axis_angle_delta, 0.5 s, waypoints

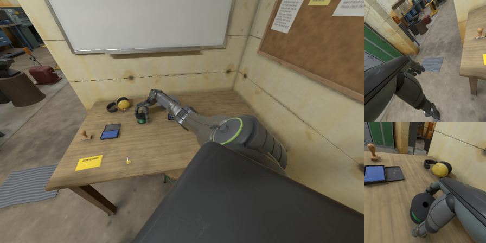R 802 -511 771, 0 31 -95, 100 0 0, 102, tips 18 -4 148, 28 116 150, 8 115 149, -11 48 79, -25 46 71. L 729 265 986, 0 0 -100, -100 0 0, 114, tips 18 13 147, 25 -124 148, 5 -125 149, -15 -125 145, -33 -123 122. Camera 105 -70 1426, 42 -60 -67, -82 -58 0

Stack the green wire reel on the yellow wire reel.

right position: 0.0 0.0 0.0; gripper: 7.7; thumb: 0.0 1.4 0.0; index: 0.0 -1.4 -0.1; middle: 0.0 -1.3 0.0; ring: 0.0 0.0 0.1; little: 0.0 0.0 0.1
left position: 0.0 0.0 0.0; rotation: -0.77 -0.63 0.13 0.1
